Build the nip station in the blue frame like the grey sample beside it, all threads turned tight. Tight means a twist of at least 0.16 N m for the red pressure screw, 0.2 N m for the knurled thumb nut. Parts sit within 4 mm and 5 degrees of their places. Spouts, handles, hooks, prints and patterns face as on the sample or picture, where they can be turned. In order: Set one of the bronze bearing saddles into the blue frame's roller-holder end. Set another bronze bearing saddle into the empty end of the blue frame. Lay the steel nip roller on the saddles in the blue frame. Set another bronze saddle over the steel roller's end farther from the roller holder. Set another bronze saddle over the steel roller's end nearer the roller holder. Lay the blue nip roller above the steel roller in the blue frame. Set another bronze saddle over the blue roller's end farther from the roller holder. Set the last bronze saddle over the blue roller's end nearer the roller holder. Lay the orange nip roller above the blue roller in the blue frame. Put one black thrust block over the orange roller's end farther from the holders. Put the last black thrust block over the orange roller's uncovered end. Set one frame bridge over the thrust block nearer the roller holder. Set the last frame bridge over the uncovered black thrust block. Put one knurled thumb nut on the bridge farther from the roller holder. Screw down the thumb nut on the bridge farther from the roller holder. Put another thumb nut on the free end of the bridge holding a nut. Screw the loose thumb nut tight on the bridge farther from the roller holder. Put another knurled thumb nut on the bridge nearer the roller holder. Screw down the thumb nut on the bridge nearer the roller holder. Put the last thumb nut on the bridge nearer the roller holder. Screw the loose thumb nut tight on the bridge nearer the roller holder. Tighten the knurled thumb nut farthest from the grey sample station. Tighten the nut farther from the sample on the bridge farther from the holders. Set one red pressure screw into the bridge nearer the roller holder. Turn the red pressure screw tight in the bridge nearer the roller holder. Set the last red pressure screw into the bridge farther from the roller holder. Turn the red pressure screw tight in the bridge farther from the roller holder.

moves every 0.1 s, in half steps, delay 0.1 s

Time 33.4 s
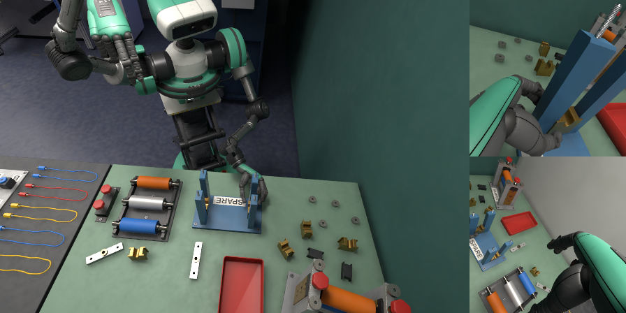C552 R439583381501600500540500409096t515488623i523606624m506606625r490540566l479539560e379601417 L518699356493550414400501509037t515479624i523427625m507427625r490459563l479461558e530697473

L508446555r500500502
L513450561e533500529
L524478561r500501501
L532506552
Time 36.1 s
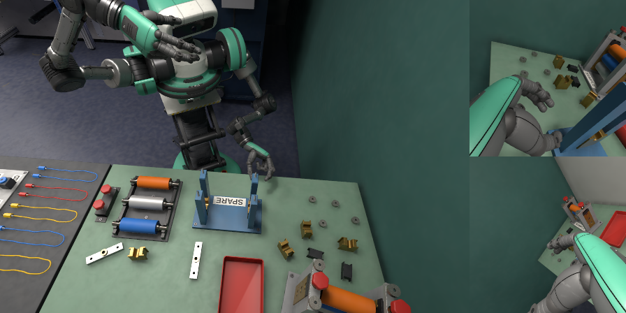C552 R472569392581529551544527414096t515488623i523606624m506606625r490540566l479539560e370611414 L525691375493550414400502509037t515479624i523427625m507427625r490460566l479461560e541700488

R485420474607502431500e474528499
R470424455616498433500e472530502
R456436438624492433500e472532502
R449450427635484432500e475534502
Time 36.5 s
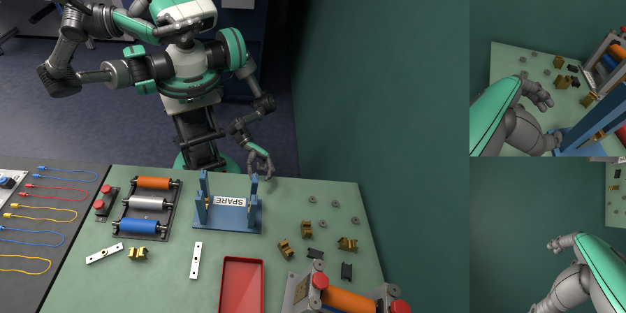C552 R470551388579458545561553442096t515488623i523606624m506606625r490540566l479539560e364617414 L525691375493550414400502509037t515479624i523427625m507427625r490460566l479461560e541700488

R450470423643476433500e480528501
R462494422644468434500e487524500
R476514424640464436500
R489536424639464437500
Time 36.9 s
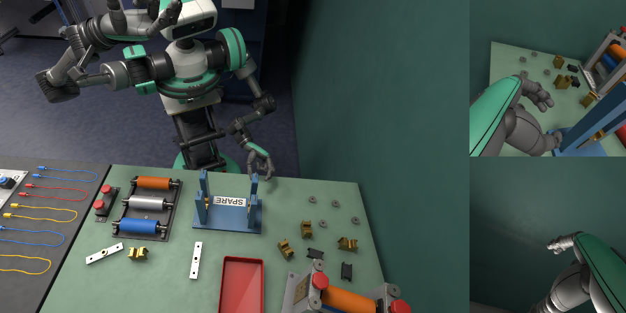C552 R458541368537413468593533516096t515488623i523606624m506606625r490540566l479539560e360623415 L525691375493550414400502509037t515479624i523427625m507427625r490460566l479461560e541700488

R499558428634468439500
R507578437632472442500e508502494
R512596447628478444500e507500495
R516608463625484444500e507500495
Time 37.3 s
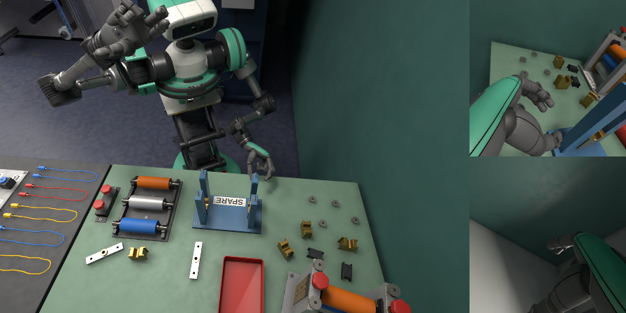C552 R457555349523468408583458536096t515488623i523606624m506606625r490540566l479539560e361625413 L525691375493550414400502509037t515479624i523427625m507427625r490460566l479461560e541700488

R515620479622492447500e507500495
R512626492617502453500e505500497
R500626500608514464500e503496500
R479622503596526477500e499490504
